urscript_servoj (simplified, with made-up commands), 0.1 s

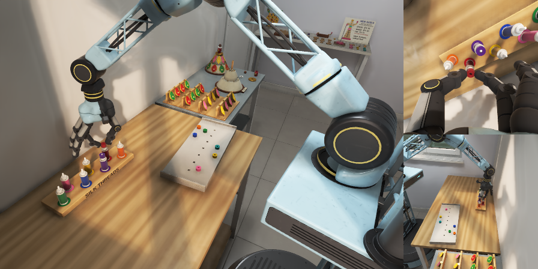R joints -1 52 21 83 -20 50 -40, 808 199 110, -2 2 -100, 38 93 1, 15, tips 0 -21 175, 30 101 173, 0 18 177, -30 100 174. Torso joints 546. Camera 94 637 713, 44 -69 -58, -81 -58 6
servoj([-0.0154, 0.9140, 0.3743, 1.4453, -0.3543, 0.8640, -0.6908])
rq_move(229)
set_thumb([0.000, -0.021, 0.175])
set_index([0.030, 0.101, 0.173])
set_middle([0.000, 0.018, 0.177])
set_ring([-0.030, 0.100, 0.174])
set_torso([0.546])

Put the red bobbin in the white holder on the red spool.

servoj([-0.0171, 0.9206, 0.3718, 1.4456, -0.3563, 0.8562, -0.6894])
rq_move(254)
set_thumb([0.000, -0.016, 0.174])
set_middle([0.000, 0.013, 0.175])
set_ring([-0.030, 0.101, 0.174])
